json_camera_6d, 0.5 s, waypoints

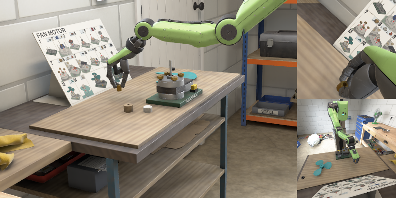R -106 -55 1633, 4 96 28, -95 -5 30, 9, tips 15 34 124, 24 59 126, 6 58 125, -10 41 57. Base. Camera 491, -4 -96 -29
{"arm": {"position": [-0.106, -0.055, 1.633], "rotation": [-0.297, 0.283, -0.912, -0.954, -0.048, 0.295], "gripper": 0.009, "thumb": [0.015, 0.034, 0.124], "index": [0.024, 0.059, 0.126], "middle": [0.006, 0.058, 0.125], "ring": [-0.010, 0.041, 0.057]}, "base": [0.000, 0.000, 0.000]}

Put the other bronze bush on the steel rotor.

{"arm": {"position": [-0.030, -0.124, 1.599], "rotation": [-0.334, 0.280, -0.900, -0.942, -0.063, 0.330], "gripper": 0.000, "thumb": [0.017, 0.052, 0.119], "index": [0.022, 0.047, 0.122], "middle": [0.006, 0.051, 0.122], "ring": [-0.010, 0.043, 0.056]}, "base": [0.000, 0.000, 0.000]}
